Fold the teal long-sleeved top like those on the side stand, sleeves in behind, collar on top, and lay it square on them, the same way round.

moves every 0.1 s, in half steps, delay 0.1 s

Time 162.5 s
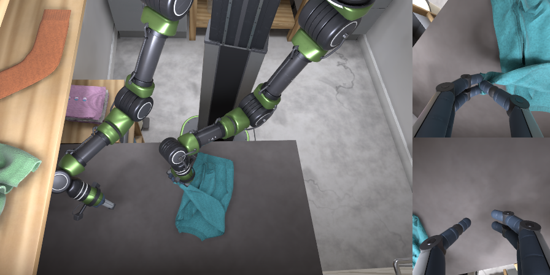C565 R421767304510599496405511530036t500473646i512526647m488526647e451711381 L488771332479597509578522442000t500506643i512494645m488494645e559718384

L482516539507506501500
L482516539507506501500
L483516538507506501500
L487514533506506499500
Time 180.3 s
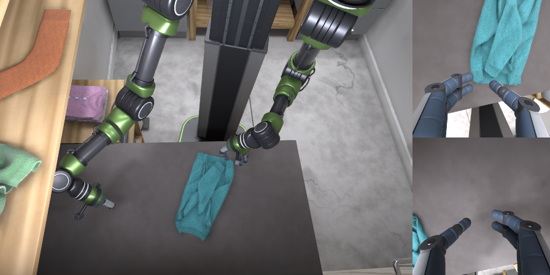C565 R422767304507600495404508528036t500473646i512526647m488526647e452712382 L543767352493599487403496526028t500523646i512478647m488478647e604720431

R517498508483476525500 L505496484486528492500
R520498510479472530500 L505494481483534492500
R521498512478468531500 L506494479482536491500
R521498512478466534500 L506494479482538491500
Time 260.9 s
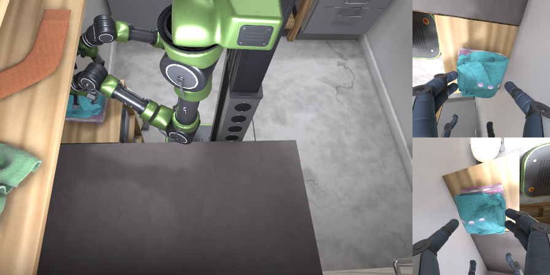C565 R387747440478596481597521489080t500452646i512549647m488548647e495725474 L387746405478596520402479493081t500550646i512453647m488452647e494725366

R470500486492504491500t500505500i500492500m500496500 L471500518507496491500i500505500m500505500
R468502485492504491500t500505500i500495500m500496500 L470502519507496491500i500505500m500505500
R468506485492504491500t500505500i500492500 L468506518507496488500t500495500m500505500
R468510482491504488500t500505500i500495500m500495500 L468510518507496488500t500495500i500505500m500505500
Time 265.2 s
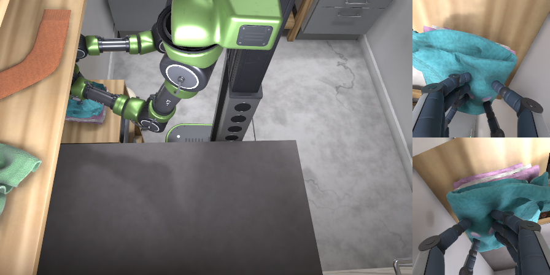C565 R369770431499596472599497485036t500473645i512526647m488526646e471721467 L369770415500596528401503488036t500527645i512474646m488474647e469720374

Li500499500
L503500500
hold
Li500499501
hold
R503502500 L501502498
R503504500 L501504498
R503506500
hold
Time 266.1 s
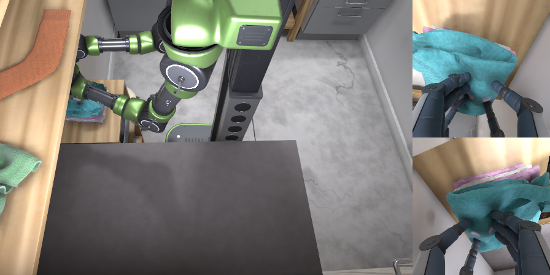C565 R369770431499596472599497485037t500473645i512526647m488526646e471721467 L369770415500596528401504488036t500527645i512474647m488474647e469720374

Rt500500501
Rm500500501
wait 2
Li500500499
L502502501
R503504500t500499500 L502504501
Rm500501500
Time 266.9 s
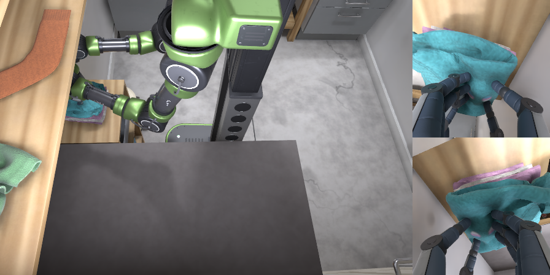C565 R369771431499596472599497485036t500473646i512526647m488526647e471721467 L369770415500596528401504488036t500527645i512474646m488474647e469720374

Rt500499499i500500499 Lt500501501
R503504500 Li500500501
hold
Rm500501500
Ri500500501m500501499
hold
Lt500500499
R501502498t500502500m500498500
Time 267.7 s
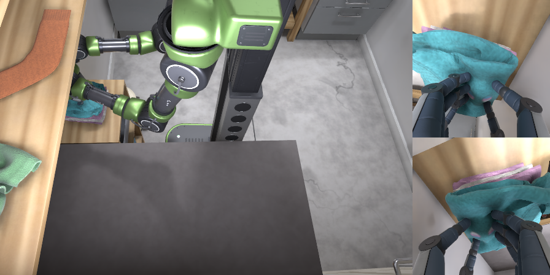C565 R369771431499596471599497485036t500473645i512526646m488526646e471721467 L369771415500596528401504488036t500527646i512474647m488474647e469720374

R500502500t500506498i500496499m500494499 L500502500
R498502499t500510497i500493498m500491498 L498502499
R496502499t500508498i500494499m500493499 L496502499
R494502501t500504500i500497500m500496500 L496500499
R494502501t500500501m500499501 L494500501
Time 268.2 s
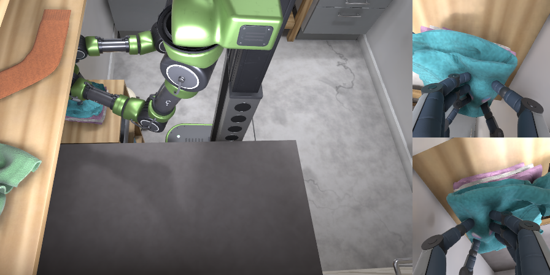C565 R368771431499596472599497485023t500480643i512522645m488520645e470721467 L369771415500596528401504488036t500527645i512474647m488474647e468720375

R496502499i500500501 L494500501
Rt500498501 L496500499500500500500t500501501
Rm500499500
Rt500498501i500499500
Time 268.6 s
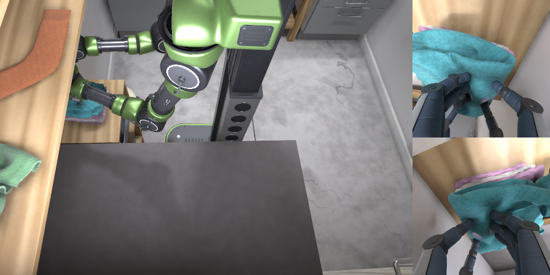C565 R368771431499596472599497485026t500479644i512523646m488521646e469721467 L368771415500596528401504488037t500527645i512473647m488474647e467719375

L500500500i500501500
R500502500500500500500t500498501m500499500
hold
R500500500i500500501
R500496500 L500496500
R501492498m500499500 L500492500t500499500i500502500
R501486498i500499500 L500484500
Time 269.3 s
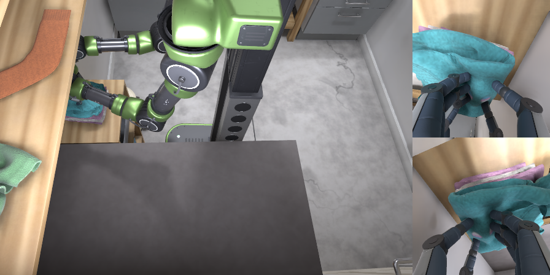C565 R368771431499596472599496485028t500478645i512524647m488522646e469721467 L368771415500596528401504488037t500528646i512473647m488474647e467719375

R501478498 L502478501
R501472498 L503470500
R501466498 L503466500t500502500i500498500m500499500
R504460501t500499500i500501500m500501500 L504460498i500497500m500498500
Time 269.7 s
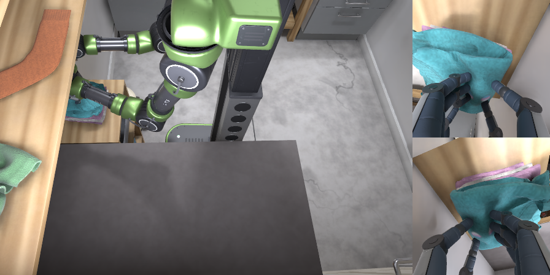C565 R368768431499596472599496485028t500477645i512523647m488521647e469721467 L368768415500596528401504488035t500527646i512475647m488474647e467719375

R506456502t500498500m500502500 L507456498m500499500
R510454503t500492500i500507500m500508500 L511454496t500503500i500496500m500496500
R515454507t500497500i500502500m500503500 L515454494t500502500i500498500m500498500
R519456508t500490500i500509500m500510500 L519456492t500506500i500494500m500494500
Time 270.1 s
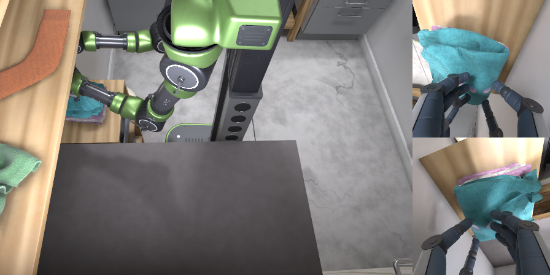C565 R368762431499596472599497485032t500475645i512525647m488523647e469721467 L368762415500596528401504488040t500529646i512472647m488472647e467719375

R523456510500498503500t500498500i500502500m500503500 L521458489500502503500t500502500i500498500m500499500
R527460511502498507500t500490500i500510500m500511500 L528460487498502506500t500508500i500492500m500492500
R532462515504498511500t500498500i500502500m500503500 L531462484497502510500t500502500i500498500m500498500
R538464517504500514500t500490500i500510500m500510500 L536464483496500515500t500509500i500491500m500490500
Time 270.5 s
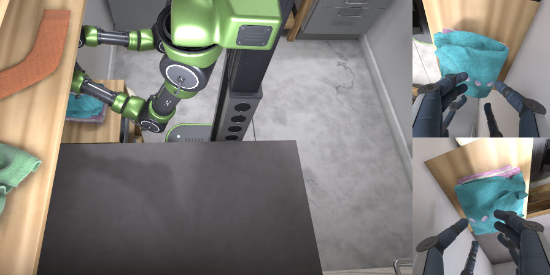C565 R371755433498596472599498485046t500468645i512531647m488531647e471722468 L371755414499596528401502488048t500533646i512468647m488468647e470720374

R540466517506500518500t500498500i500502500m500502500 L540466481495500519500t500502500i500498500m500498500
R544468519508498519500t500490500i500510500m500510500 L542468479494502521500t500509500i500490500m500490500
R545470517507498521500t500498500i500502500m500502500 L543472478494502521500t500502500i500498500m500498500
R544474519508498519500t500490500i500510500m500510500 L543474478494502518500t500510500i500490500m500490500
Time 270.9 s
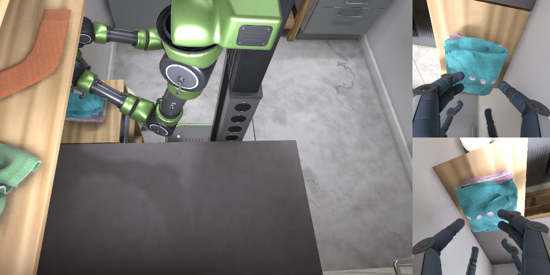C565 R376750435490596475599507486059t500461645i512537647m488537647e479724470 L376750411490596526401493489061t500540646i512462647m488462647e478723372

R544476519506498518500t500498500i500503500m500502500 L543478478494502518500t500503500i500498500m500498500
R542480518508498516500t500490500i500510500m500510500 L543480478492502517500t500510500i500490500m500490500
R542482518509496515500t500498500i500503500m500503500 L543482478493504515500t500503499i500497499m500497499
R543484516510496513500t500490500i500510500m500510500 L543482478492504514500t500511499i500489499m500489499
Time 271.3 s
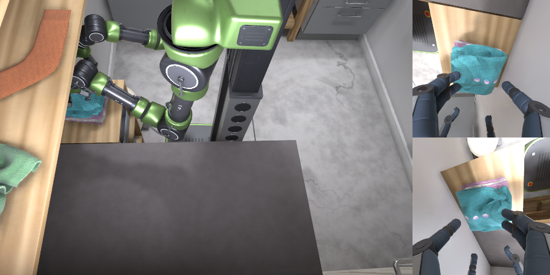C565 R383746439480596479598518487077t500452646i512546647m488546647e491725473 L383746407480596522402482491078t500548646i512453647m488453647e489725368

R543484516511496511500t500497500i500503500m500503500 L540484478490504513500t500503500i500496500m500496500
R542486515511496511500t500489500i500511500m500511500 L540488478489504511500t500511500i500489500m500489500
R537488514511496511500t500497500i500503500m500503500 L537490478490504510500t500502500i500498500m500498500
R536492513510496510500t500490500i500511500m500511500 L533490480490504510500t500509500i500491500m500491500
